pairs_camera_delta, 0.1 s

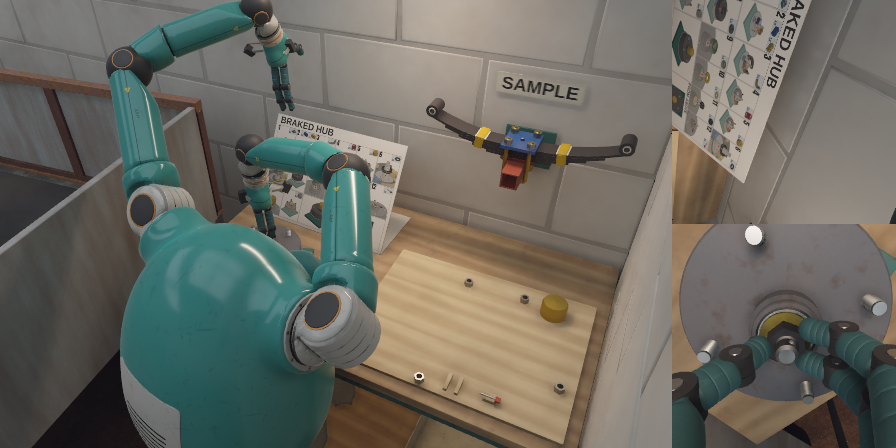R -181 18 1417, 5 80 60, 37 55 -75, 16, tips 0 -17 145, 12 18 146, -12 15 146. L -106 -366 1428, 28 43 86, 17 -90 39, 126, tips 0 86 138, 12 -85 140, -12 -86 139. Base. Camera 1010, -4 -79 -61

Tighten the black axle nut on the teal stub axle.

R: position x=+0 y=+0 z=-1 rotation rx=+0.0 ry=-1.0 rz=-0.7 grip=+4 thumb thumb_x=+0 thumb_y=-2 thumb_z=+0 index index_x=+0 index_y=+2 index_z=+0 middle middle_x=+0 middle_y=+3 middle_z=+0 | L: position x=+0 y=+0 z=+0 thumb thumb_x=+0 thumb_y=+0 thumb_z=+0 index index_x=+0 index_y=+1 index_z=+1 middle middle_x=+0 middle_y=+0 middle_z=+0
